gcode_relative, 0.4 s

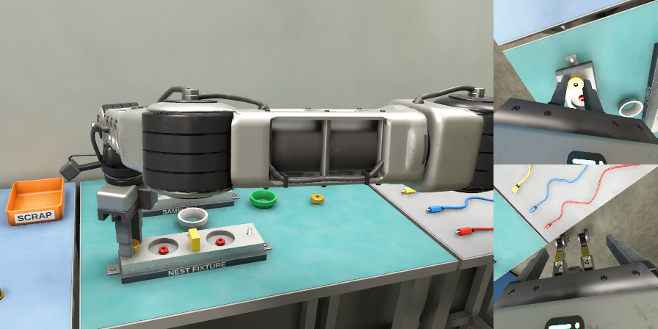R 388 -110 279, 0 0 -100, 0 -100 0, 110. L 202 652 51, 0 0 -100, 99 -12 0, 28. Base. Camera -422 438 491, 91 4 -41, 6 -100 4

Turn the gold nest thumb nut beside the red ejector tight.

T2 G91 G1 X0.1 Y0.0 Z0.0 A-0.2 B0.3 C-0.2 S39.3
